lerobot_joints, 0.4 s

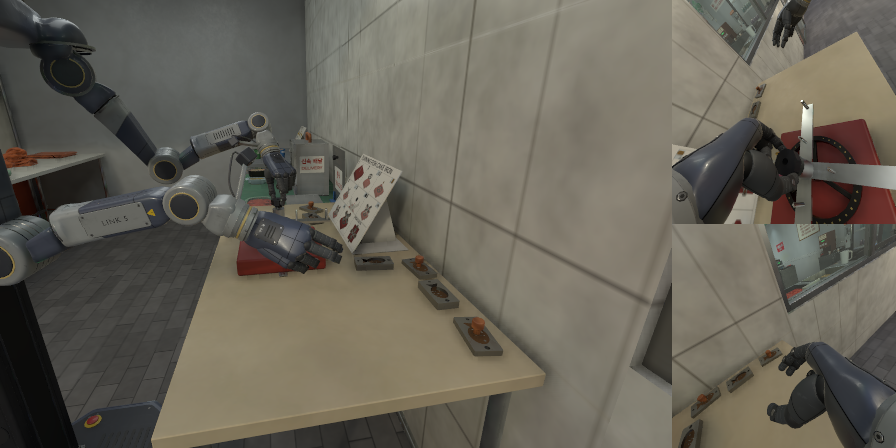R joints 3 15 5 87 3 -39 63, 639 -238 200, 65 49 -57, 60 -80 0, 51, tips 15 14 124, 24 79 125, 6 79 125, -10 41 66, -21 39 60. L joints 20 41 -16 68 45 -91 -62, 572 190 183, 1 -1 -100, -47 88 -1, 20, tips 16 -23 124, 15 -71 125, 6 -45 62, -10 -43 56, -22 -42 51. Torso joints 700. Base. Camera 554 -804 443, 18 93 -33, 98 -19 0
{"right_j1.pos": 3.1, "right_j2.pos": 15.3, "right_j3.pos": 5.2, "right_j4.pos": 86.7, "right_j5.pos": 2.6, "right_j6.pos": -39.3, "right_j7.pos": 62.9, "right_grip.pos": 53, "right_thumb_x.pos": 14.9, "right_thumb_y.pos": 13.8, "right_thumb_z.pos": 124.5, "right_index_x.pos": 23.8, "right_index_y.pos": 79.3, "right_index_z.pos": 125.4, "right_middle_x.pos": 6.2, "right_middle_y.pos": 79.5, "right_middle_z.pos": 125.4, "right_ring_x.pos": -9.8, "right_ring_y.pos": 40.5, "right_ring_z.pos": 66.2, "right_little_x.pos": -21.0, "right_little_y.pos": 39.4, "right_little_z.pos": 59.7, "left_j1.pos": 20.4, "left_j2.pos": 40.9, "left_j3.pos": -15.8, "left_j4.pos": 68.0, "left_j5.pos": 45.0, "left_j6.pos": -90.6, "left_j7.pos": -61.7, "left_grip.pos": 21, "left_thumb_x.pos": 15.7, "left_thumb_y.pos": -22.6, "left_thumb_z.pos": 124.1, "left_index_x.pos": 14.6, "left_index_y.pos": -70.6, "left_index_z.pos": 125.1, "left_middle_x.pos": 6.4, "left_middle_y.pos": -44.8, "left_middle_z.pos": 62.4, "left_ring_x.pos": -10.2, "left_ring_y.pos": -42.6, "left_ring_z.pos": 56.1, "left_little_x.pos": -21.9, "left_little_y.pos": -41.9, "left_little_z.pos": 50.7, "t1.pos": 700.1, "forward.pos": 0.0, "left.pos": 0.0, "turn_left.pos": 0.0}

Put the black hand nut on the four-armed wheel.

{"right_j1.pos": 3.1, "right_j2.pos": 15.2, "right_j3.pos": 5.2, "right_j4.pos": 87.0, "right_j5.pos": 2.5, "right_j6.pos": -39.3, "right_j7.pos": 62.9, "right_grip.pos": 53, "right_thumb_x.pos": 15.0, "right_thumb_y.pos": 13.4, "right_thumb_z.pos": 124.7, "right_index_x.pos": 23.8, "right_index_y.pos": 79.1, "right_index_z.pos": 125.4, "right_middle_x.pos": 6.2, "right_middle_y.pos": 79.1, "right_middle_z.pos": 125.5, "right_ring_x.pos": -9.8, "right_ring_y.pos": 40.5, "right_ring_z.pos": 66.3, "right_little_x.pos": -20.7, "right_little_y.pos": 39.5, "right_little_z.pos": 59.8, "left_j1.pos": 18.5, "left_j2.pos": 53.7, "left_j3.pos": -19.5, "left_j4.pos": 46.6, "left_j5.pos": 54.0, "left_j6.pos": -101.5, "left_j7.pos": -92.4, "left_grip.pos": 25, "left_thumb_x.pos": 16.3, "left_thumb_y.pos": -19.1, "left_thumb_z.pos": 124.1, "left_index_x.pos": 14.4, "left_index_y.pos": -73.9, "left_index_z.pos": 125.2, "left_middle_x.pos": 6.4, "left_middle_y.pos": -44.8, "left_middle_z.pos": 62.3, "left_ring_x.pos": -10.5, "left_ring_y.pos": -42.1, "left_ring_z.pos": 55.9, "left_little_x.pos": -21.5, "left_little_y.pos": -41.9, "left_little_z.pos": 50.6, "t1.pos": 700.0, "forward.pos": -0.1, "left.pos": 0.1, "turn_left.pos": 0.0}
